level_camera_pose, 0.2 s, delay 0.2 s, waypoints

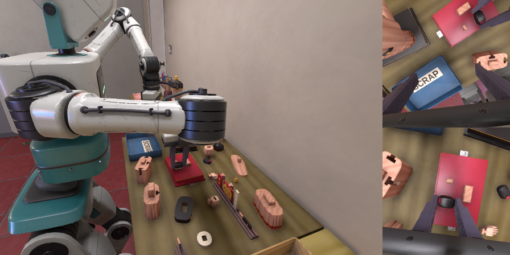R -44 460 673, -7 98 19, 93 0 36, 37. L -154 355 799, 0 100 0, -8 0 -100, 128. Base. Camera 518, 1 41 91, 100 -1 0
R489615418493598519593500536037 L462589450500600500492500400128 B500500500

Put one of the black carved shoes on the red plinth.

R489619418493598519594500535027 B500500499
